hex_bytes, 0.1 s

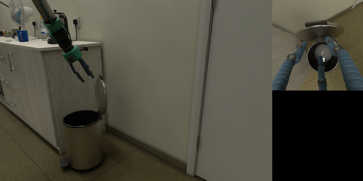R -310 305 1180, 39 88 27, 84 -22 -50, 64. Camera 924, 0 32 95, 100 1 0

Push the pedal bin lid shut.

8D187E82B7F27E58497F3
